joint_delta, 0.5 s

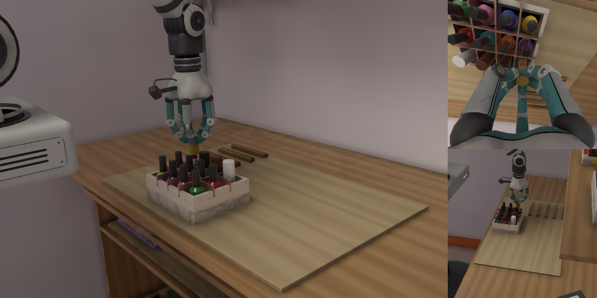R joints -13 22 121 0 37 -35, 491 103 995, 0 0 -100, 67 74 0, 18, tips 0 -15 146, 15 -5 145, 10 14 146, -10 14 146, -16 -5 146. Torso joints 766. Base. Camera -30 -739 1270, 56 78 -30, 80 -59 -5

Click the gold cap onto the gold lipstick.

R500533500500466501485t500517489i478507485m482481483r516479482l525508483 B500500500
